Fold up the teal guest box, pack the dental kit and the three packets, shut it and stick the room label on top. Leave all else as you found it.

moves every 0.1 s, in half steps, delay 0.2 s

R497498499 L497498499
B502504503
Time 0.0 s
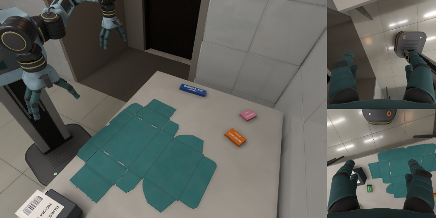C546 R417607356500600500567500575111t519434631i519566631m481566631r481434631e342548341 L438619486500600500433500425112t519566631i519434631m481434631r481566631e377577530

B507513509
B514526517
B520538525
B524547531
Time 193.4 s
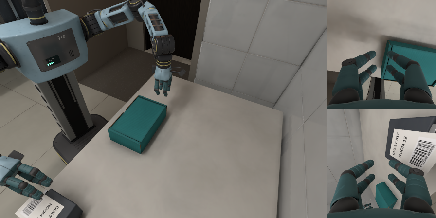C546 R416636299580554475448584516030t519477631i519523631m481524631r481476631e303598345 L505637408503600499469500405023t518519631i519480631m481481631r481520631e477573480

B493510467
B497504484
hold
hold
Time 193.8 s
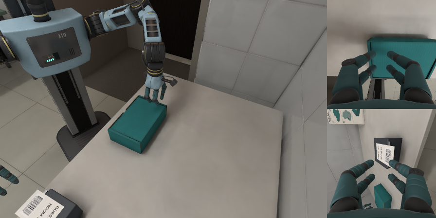C546 R394636301576554463451584523030t519477631i519523631m481524631r481476631e288598363 L497637396503600499456500410023t518519631i519480631m481481631r481520631e480574471

hold
hold
R513520498
R529548488
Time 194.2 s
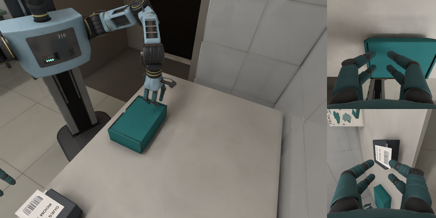C546 R392636300575554463451584524030t519477631i519523631m481524631r481476631e287598363 L497637394503600499455500411023t518519631i519480631m481481631r481520631e481573470

R541568479
R542572478
R540560481
R534544484
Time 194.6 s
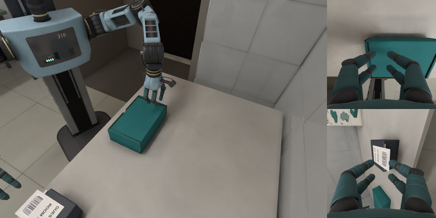C546 R395641299575554463451584524030t519477631i519523631m481524631r481476631e291597360 L497637395503600499455500411023t518519631i519480631m481481631r481520631e480573470

R533532486
R529524488
R521516491
hold
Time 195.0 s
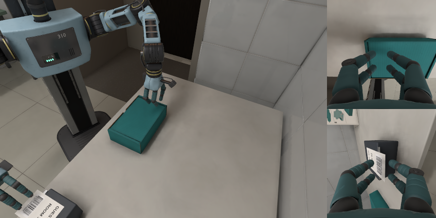C546 R402651295576554463451584524030t519477631i519523631m481524631r481476631e299596355 L497637395503600499455500411023t518519631i519480631m481481631r481520631e481573471

hold
Rt500506500i500496500m500495500r500505500
hold
Ri500496500m500495500r500505500
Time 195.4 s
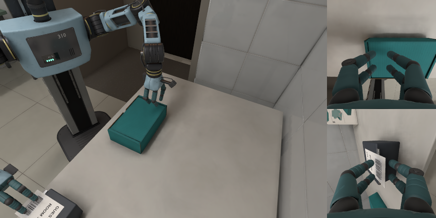C546 R405653294575554463451584524030t519477631i519523631m481524631r481476631e303597354 L497637395503600499455500411023t518519631i519480631m481481631r481520631e481573471

Rt500506500i500496500m500495500r500505500
Rt500506500i500496500m500495500r500505500
Rt500506500i500496500m500495500r500505500
Rt500506500i500496500m500495500r500505500
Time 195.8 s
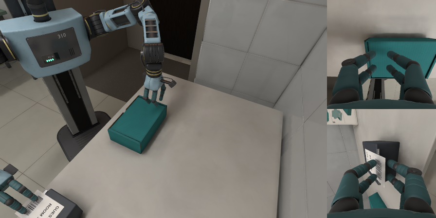C546 R405653294575554463451584524020t519483631i519519631m481518631r481482631e303597354 L497637395503600499455500411023t518519631i519480631m481481631r481520631e481573471

Rt500506500i500496500m500495500r500505500
Rt500504500i500496501m500495500r500505500
Rt500500499i500496500m500495500r500505500
Ri500496500m500495500r500505500
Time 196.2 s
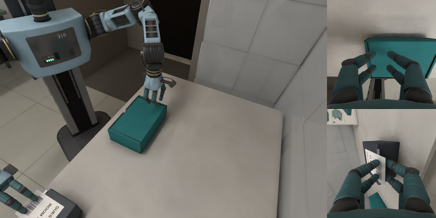C546 R405653294575554463451584524010t519489632i519515631m481514631r481486631e303597354 L497637395503600499455500411023t518519631i519480631m481481631r481520631e481573471

Ri500495500m500495500r500505500
Ri500495500m500495500r500500499
Ri500495500m500499500r500500499
Ri500499500m500498499r500504499
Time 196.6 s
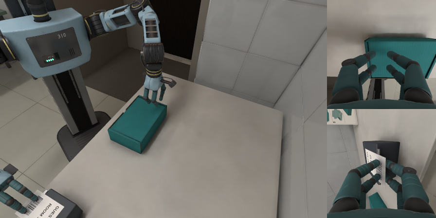C546 R405653294575554463451584524005t519489631i519510631m481508631r481490632e303597354 L497637395503600499455500411023t518519631i519480631m481481631r481520631e481573470

Rt500509496i500487493m500485492r500518492
Rt500518491i500475484m500473483r500530483
Rt500523486i500467475m500466474r500537473
Rt500521488i500470478m500468477
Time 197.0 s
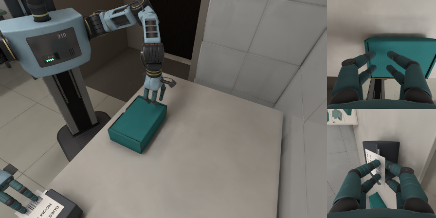C546 R405653294576554463452584524000t519491630i519506630m481505631r481491631e303597354 L497637395503600499455500411023t518519631i519480631m481481631r481520631e481573470

Rr500536474
Rr500535475
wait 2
R499490504
R500476503
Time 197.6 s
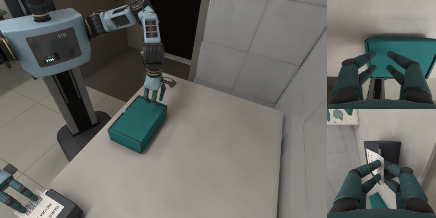C546 R405652294576553463452585523000t519493629i519504629m481503630r481492631e303597354 L497637395503600499455500411023t518519631i519480631m481481631r481520631e481573470

R504462501
R507450501
R513440498
R518436494i500473480m500470478e514478496
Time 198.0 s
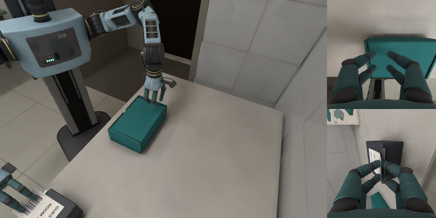C546 R406649294575554463451584524000t519493629i519503629m481503630r481493631e302596354 L497637395502600499455500411023t518519631i519480631m481481631r481520631e481573471

R523430491500498500500e521472494
R519424493e517474496
R495416506e488480508
R468412523e459492521
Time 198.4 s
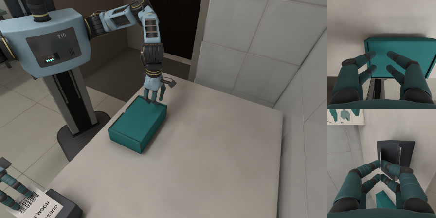C546 R408639292576554463451584524000t519493629i519503629m481503630r481493631e303593354 L497637395503600499455500411023t518519631i519480631m481481631r481520631e481573470

R454424548
R466442571
R509468594
R556488610i500473481m500471478r500536474
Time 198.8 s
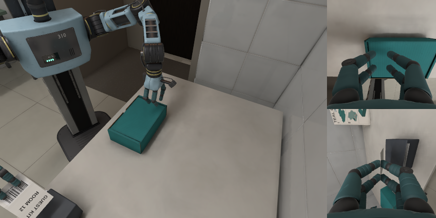C546 R404625296576554463451584524000t519493629i519503629m481503630r481493631e299591356 L497637395502600499455500411023t518519631i519480631m481481631r481520631e481573471

R591500621
R606504626500500500500e566468472
R609504626e581462469
R607504627e594464469
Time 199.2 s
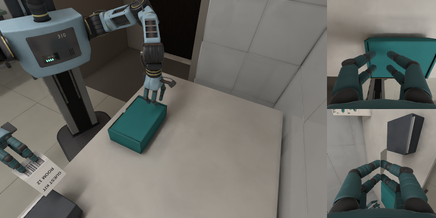C546 R411623311575554463451584524000t519493629i519503629m481503630r481493631e297590357 L497637395503600499455500411023t518519631i519480631m481481631r481520631e480573470

R607506627e610466472
R607506627
R609506626
R609506626e640482492
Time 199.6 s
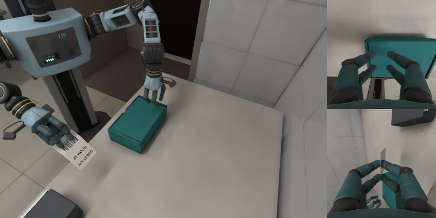C546 R428624331575555463451584524000t519493629i519503629m481503630r481493631e311584352 L497637395503600499455500411023t518519631i519480631m481481631r481520631e481573470

R609506626e644484503
R607506627e652488518
R606506626e652494531
R606506626e649498544
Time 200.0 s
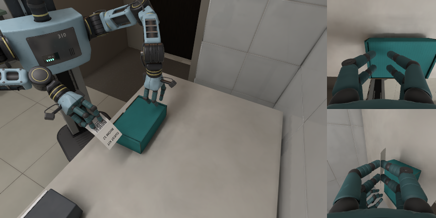C546 R447626351575555463451584524000t519493629i519503629m481503630r481493631e333580350 L497637395503600499455500411023t518519631i519480631m481481631r481520631e481573470

R607506624500500500500e645502557
R600504618e633506565
R571504586i500474482r500536473
hold
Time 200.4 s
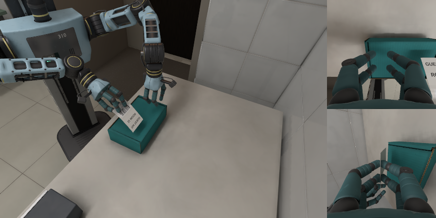C546 R465627371575555463451584524000t519493629i519503629m481503630r481493631e358579356 L497637395503600499455500411023t518519631i519480631m481481631r481520631e481573471

hold
R499498502
hold
hold
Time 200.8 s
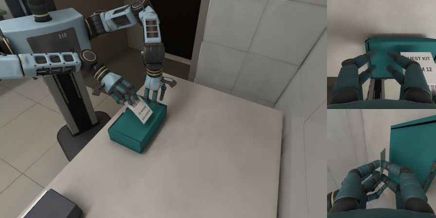C546 R474627382575555463451584524000t519493629i519503629m481503630r481493631e369580363 L497637395502600499455500411023t518519631i519480631m481481631r481520631e481573471

hold
hold
R495500496
hold
Rm500471479r500536472
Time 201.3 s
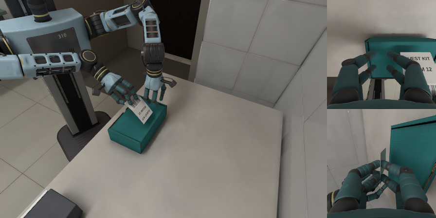C546 R474627382575555463451584524000t519493629i519503629m481503630r481493631e369580363 L497637395502600499455500411023t518519631i519480631m481481631r481520631e481573471

R496498499
hold
hold
hold
R496524502
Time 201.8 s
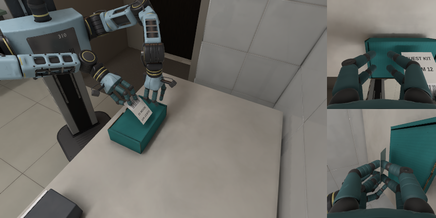C546 R474627381575555463451584524000t519493629i519503629m481503630r481493631e369580363 L497637395502600499455500411023t518519631i519480631m481481631r481520631e481573471

R496546502
R493564505
R489564507 L494500495
R481560510e505526497 L479510469
R474556512 L462520439
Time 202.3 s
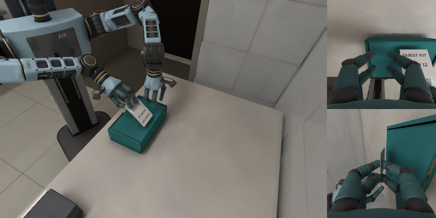C546 R474632381575555463451584524000t519493629i519503629m481503630r481493631e370583362 L497637395502600499455500411023t518519631i519480631m481481631r481520631e481573471

R473550511i500475483r500537471 L449528418
R474546509 L444534414
R482530509 L447540426
L454544446
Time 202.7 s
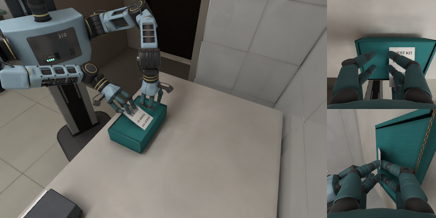C546 R471642383575554463451584524000t519493629i519503629m481503630r481493631e370588361 L494639389502600499455500411023t518519631i519480631m481481631r481520631e478575463

R495504503 L469540469
L483532486
L493526496
L497520500
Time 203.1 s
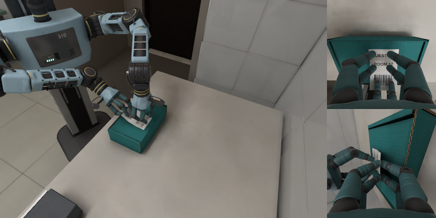C546 R469647384575554463451584524000t519493629i519503629m481503630r481493631e370590361 L486647377502600499455500411023t518519631i519480631m481481631r481520631e473580453

R499498502 L497518503
hold
hold
Lr500501501
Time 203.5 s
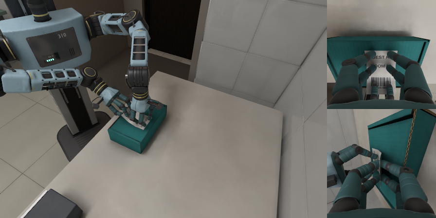C546 R468647384575555463451584524000t519493629i519503629m481503630r481493631e370590361 L485649376502600498455500411023t518519631i519480631m481481631r481519631e473581452

hold
L499514502
hold
Ri500475484r500537470 Lr500502502
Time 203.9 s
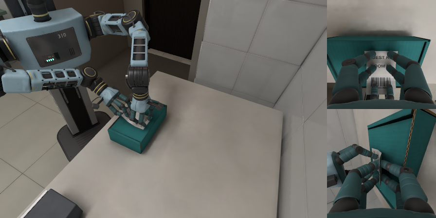C546 R468647384575555463451584524000t519493629i519503629m481503630r481493631e370590361 L485649376502600499455500411023t518519631i519480631m481480630r481519630e473581452

R499496502t500510495i500487493m500484491r500521488
R500494500t500499500i500500499m500499500r500500501 Lm500500502
R501492498t500498500i500502500m500502500r500498500
R503490500t500496500i500504500m500504500r500496500 Lr500503502
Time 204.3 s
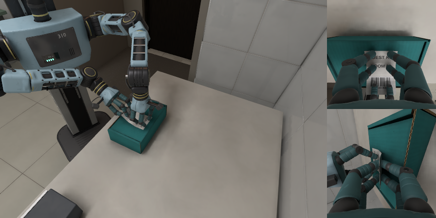C546 R468647384575555463451584524000t519493629i519503629m481503630r481493631e370590361 L485649376502600499455500411023t518519631i519480631m481480631r481519631e473581452

R504492498502502504500t500500499i500500499m500500499r500499499
R504492498507502514500t500498499i500501499m500500498r500497499
R504494498512500520500t500498500i500501500r500497500 Lm500499501r500503501
R501498498514500527500i500502500
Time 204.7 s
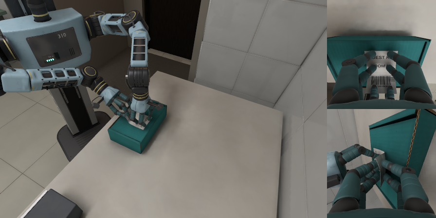C546 R469646384575555463451584524002t519489629i519507629m481510632r481490631e371589361 L485649376502600499455500411023t518519631i519480631m481481631r481519631e473582452

R500498500517500530500i500501500m500496497e505476510
R499500502517500533500t500502500m500495497
R497500503517500533500m500495497 Lr500504501
R495500503517498530500m500494497
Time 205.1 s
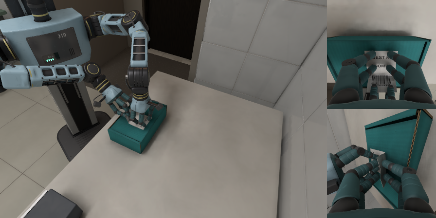C546 R470646383566567466440574530005t519487629i519509629m481512631r481488631e372587363 L485649376502600499455500411023t518519631i519480631m481481631r481519631e473582452

R492498504515498526500
R489498507513500522500 Lm500498500
R485496508507500514500t500496501i500506501m500503498r500496500
R481494510502500504500t500494502i500507502m500505499 Lr500504501
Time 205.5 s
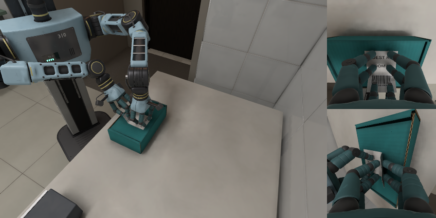C546 R469647384553580473428560536003t519490629i519509629m481510630r481487631e373585364 L485649376502600499455500411023t518519631i519481631m481481631r481519631e473581452

R474488512496498492500t500492502i500509502m500509499r500494500 Lt500501500
R466486516490500481500t500494501i500507501m500508499r500495500
R448494524486500473500m500507499 Lr500504501
R421510541485500469500i500503500
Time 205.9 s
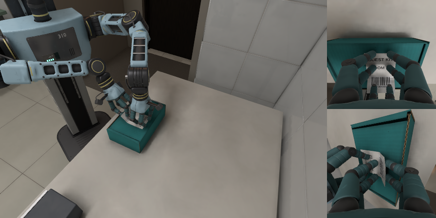C546 R467646385550583475426556537014t519484631i519514631m481515630r481484631e373585364 L485650376502600499455500411022t518519631i519481631m481480631r481520631e473581452

R416536544485498469500
R433568536486498470500e490536484
R469584515489498475500m500499501e508552494 Lm500498501
R495584503494498485500i500510503
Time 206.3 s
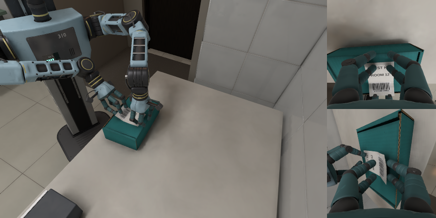C546 R457647390562571468436570531021t519481631i519519631m481521630r481480631e368584361 L485650376502600499455500411023t518520631i519480631m481481631r481520631e473581452

R507570498i500522509m500515508 Lm500497502
R512554495501500498500i500534514m500526512
Ri500543517m500534515
Ri500551518m500541517r500501500 Lr500502501
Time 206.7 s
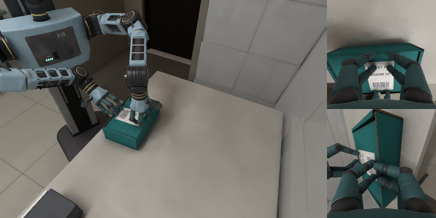C546 R453655391571561465445579526000t519481631i519490616m481496618r481480631e368589360 L484649377503600498455500411023t518520631i519480631m481481631r481520631e473582451

R508504496502500501500t500502500i500556518m500546517r500503500 L508506496
Ri500563518m500552517 Lr500501501
Ri500567515m500554515
Ri500566509m500551510 Lr500501501
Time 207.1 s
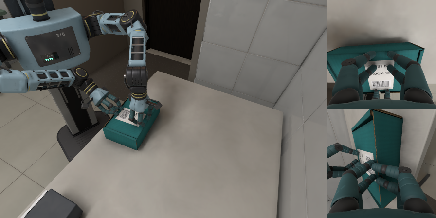C546 R454655391572560465446580526000t519480631i519489615m481495618r481479631e368590359 L484649377503600498455500411024t518520631i519480631m481481631r481521631e473582451

Rm500551507 Lr500501500
Rt500498500i500561505m500554504r500498500
R504526498m500555503 Lr500501500
R505504497500500500500t500501500i500557506m500554503r500501500 L505504497m500497500r500499500
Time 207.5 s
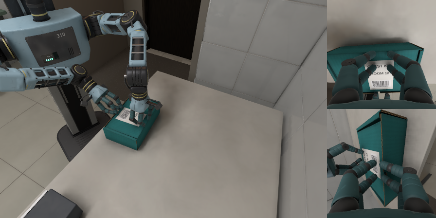C546 R454652391573559465447581526005t519482631i519503624m481505627r481482631e367589359 L484649376503600499455500411024t518520631i519480631m481480632r481521632e473582451

Rm500554502
Rm500546500 Lm500498500
Ri500551503m500510500
Rm500473500
